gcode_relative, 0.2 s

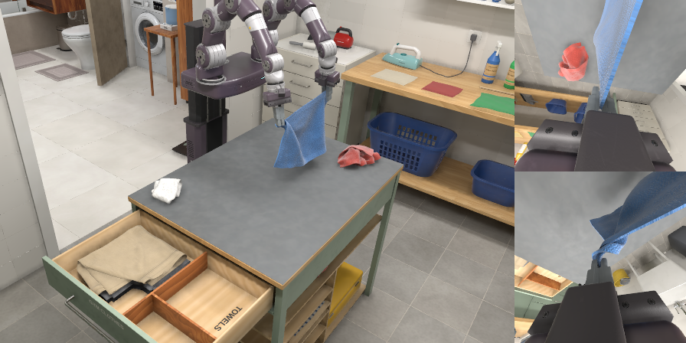R 479 -257 1155, 24 -2 -97, 49 87 10, 4. L 485 86 1157, 1 22 -98, -100 1 -1, 7. Base. Camera 1362 -1584 1911, -51 69 -52, 79 61 4

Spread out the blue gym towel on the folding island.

T1 G91 G1 X-13.8 Y0.2 Z-1.9 A0.4 B1.6 C-1.4 S0.0
T2 G91 G1 X-14.0 Y0.0 Z-3.1 A0.0 B0.7 C0.0 S0.0
